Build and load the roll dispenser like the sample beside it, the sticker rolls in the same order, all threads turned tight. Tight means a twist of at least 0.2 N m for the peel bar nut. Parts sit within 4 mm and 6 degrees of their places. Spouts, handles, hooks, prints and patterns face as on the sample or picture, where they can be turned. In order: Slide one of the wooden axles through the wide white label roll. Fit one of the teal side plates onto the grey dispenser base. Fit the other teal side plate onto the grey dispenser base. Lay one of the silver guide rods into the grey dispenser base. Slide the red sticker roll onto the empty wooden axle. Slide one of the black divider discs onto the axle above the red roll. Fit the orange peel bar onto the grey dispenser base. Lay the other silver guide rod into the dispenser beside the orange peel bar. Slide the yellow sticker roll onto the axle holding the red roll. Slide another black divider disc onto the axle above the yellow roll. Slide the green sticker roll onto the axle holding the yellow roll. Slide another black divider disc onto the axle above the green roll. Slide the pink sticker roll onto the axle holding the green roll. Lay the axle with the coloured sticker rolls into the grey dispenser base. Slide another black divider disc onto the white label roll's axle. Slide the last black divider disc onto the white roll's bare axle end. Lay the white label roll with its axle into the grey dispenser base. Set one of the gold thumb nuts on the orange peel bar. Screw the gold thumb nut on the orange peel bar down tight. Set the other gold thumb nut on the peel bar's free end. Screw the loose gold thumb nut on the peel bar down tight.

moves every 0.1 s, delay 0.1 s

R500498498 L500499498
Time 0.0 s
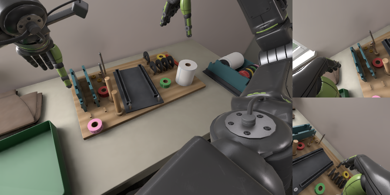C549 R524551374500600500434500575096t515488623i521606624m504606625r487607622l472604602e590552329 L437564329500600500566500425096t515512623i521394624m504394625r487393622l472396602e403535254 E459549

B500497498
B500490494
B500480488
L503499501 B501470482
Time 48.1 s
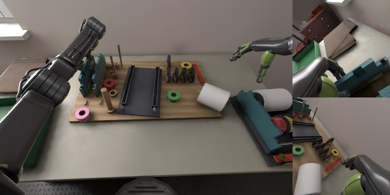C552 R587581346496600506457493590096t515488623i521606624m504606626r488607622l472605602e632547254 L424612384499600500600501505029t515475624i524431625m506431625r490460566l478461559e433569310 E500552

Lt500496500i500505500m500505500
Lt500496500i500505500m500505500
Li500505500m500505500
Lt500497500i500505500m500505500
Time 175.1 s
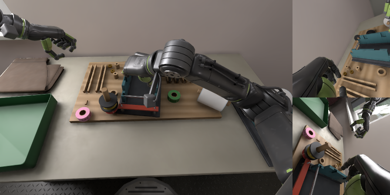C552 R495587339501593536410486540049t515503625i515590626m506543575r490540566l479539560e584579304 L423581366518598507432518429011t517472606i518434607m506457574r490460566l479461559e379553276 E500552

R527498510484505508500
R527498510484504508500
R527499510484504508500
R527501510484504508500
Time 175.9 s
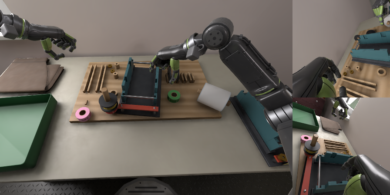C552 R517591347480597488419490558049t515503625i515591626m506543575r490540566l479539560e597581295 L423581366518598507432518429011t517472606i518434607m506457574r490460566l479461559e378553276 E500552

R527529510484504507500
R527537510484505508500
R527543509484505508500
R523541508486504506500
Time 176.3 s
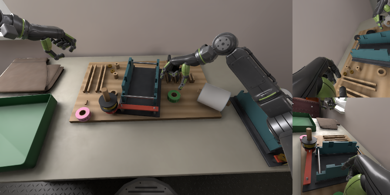C552 R526604351469590469424496565049t515503625i515591626m506543575r490540566l479539560e599585292 L423581366518598507432518429011t517472606i518434607m506457574r490460566l479461559e378553276 E500552

R517532505489503505500
R510518503494502503500
R505507501
hold
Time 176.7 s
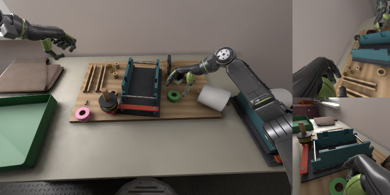C552 R532616353462583458426500568049t515503625i515591626m506543575r490540566l479539560e597590289 L423581366518598507432518429011t517472606i518434607m506457574r490460566l479461559e378553276 E500552

hold
hold
R500505499
R500512499500499500500
R500518499
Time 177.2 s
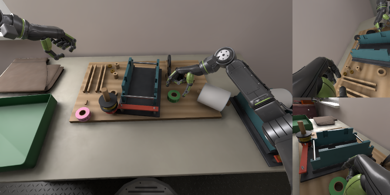C552 R532618353462583459426500568049t515503625i515591626m506543575r490540566l479539560e597591289 L423581366518598507432518429011t517472606i518434607m506457574r490460566l479461559e378553276 E500552

R500518499
R500515499
R500511499
R501506499
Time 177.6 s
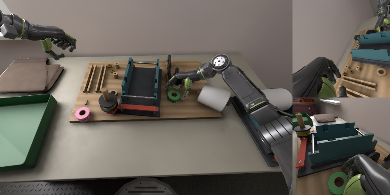C552 R532625353463583458426500567049t515503625i515591626m506543575r490540566l479539560e596593288 L423581366518598507432518429011t517472606i518434607m506457574r490460566l479461559e378553276 E500552

R501501499
hold
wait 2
Rt500504500i500495500
hold
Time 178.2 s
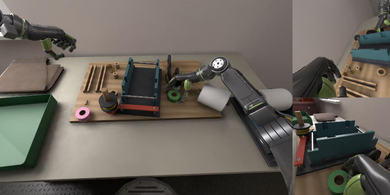C552 R532626353463583458426500567047t515504625i515589626m506543575r490540566l479539560e595594288 L423581366518598507432518429011t517472606i518434607m506457574r490460566l479461559e378553276 E500552

Rt500504500
Rt500504500i500495500
hold
Rt500503500i500495500
Rt500503500i500495500
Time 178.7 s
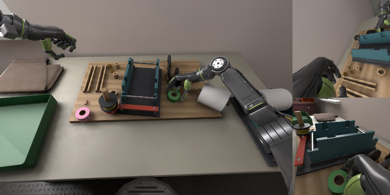C552 R532626353463583458426500567037t515510625i515581626m506543575r490540566l479539560e596594288 L423581366518598507432518429011t517472606i518434607m506457574r490460566l479461559e378553276 E500552

Rt500503500i500495500
Rt500503500i500495500
Rm500500499r500500499
Rt501511499i501489499m500500497r500500497l500500498
Rt501519498i502482497l501500497
Rt501520497i502480496m500500497r500500497
Rt501522496i502478495m500500497r500500497l501501497
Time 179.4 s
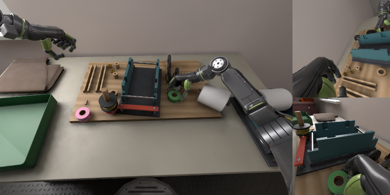C552 R532626353463583458426500567033t515512625i516578626m506543572r490540564l479539558e596594288 L423581366518598507432518429011t517472606i518434607m506457574r490460566l479461559e378553276 E500552

Rm500500497r500500497
Rt501522497m500500497r500500497l500500498
Ri502479496m500500497r500500497l500500498
hold
R500498499m500500497r500501497l500501498
R500491499
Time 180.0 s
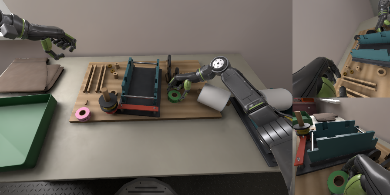C552 R532626353463583458426500567033t515512624i515577625m506544566r490540559l479540553e595594288 L423581366518598507432518429011t517472606i518434607m506457574r490460566l479461559e378553276 E500552

R500482499m500500497l500501498
R497472499
R493466498m500501498r499501499
R486459495499501500500
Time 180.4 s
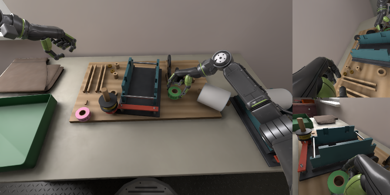C552 R531618353463583458426500567033t515512624i515577625m506544563r490541557l478541552e596592289 L423581366518598507432518429011t517472606i518434607m506457574r490460566l479461559e378553276 E500552

R480454494e500484511
R475453493t502522497m500501500r500502499
R473455492500501500500
R466462490
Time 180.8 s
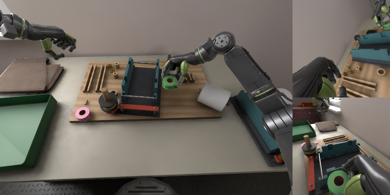C552 R520596350462583458427501568034t515512624i515577625m506545563r490543556l478541551e595584295 L423581366518598507432518429011t517472606i518434607m506457574r490460566l479461559e378553276 E500552

R460471489500501501500
R454483488500502501500
R451493487
R450498485500502500500
